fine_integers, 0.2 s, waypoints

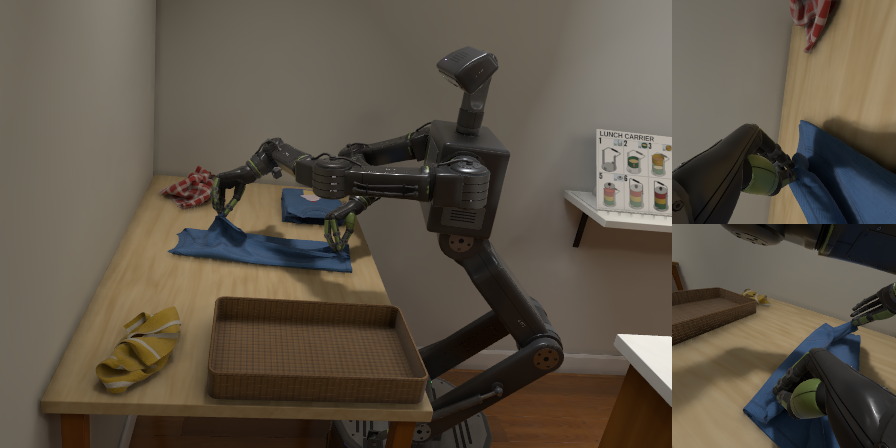R 313 76 56, -8 49 -87, 92 37 12, 0, tips 13 46 122, 22 49 125, 2 49 126, -12 47 122, -28 49 109. L 647 34 96, 14 59 -79, -97 26 2, 0, tips 16 -38 125, 22 -51 126, 4 -48 125, -12 -47 122, -28 -49 109. Base. Camera 353 1556 722, -1 -93 -38, -99 -4 13
31251,7611,5574,-15006,-22951,-5283,0,1349,4551,12233,2207,4866,12516,180,4856,12580,-1228,4695,12199,-2803,4910,10935,64716,3401,9550,-15650,20508,5496,0,1596,-3758,12534,2170,-5062,12574,444,-4824,12475,-1237,-4701,12171,-2781,-4916,10926,0,0,0

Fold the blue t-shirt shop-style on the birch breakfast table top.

31296,6720,5090,-14753,-22714,-5660,0,1886,6965,10968,1866,3135,11667,510,3951,12081,-1229,4703,12204,-2796,4906,10936,64865,1737,8095,-14788,20678,6138,0,1944,-7230,10855,1868,-3038,11669,467,-4181,12088,-1229,-4728,12205,-2773,-4912,10927,-3,0,0
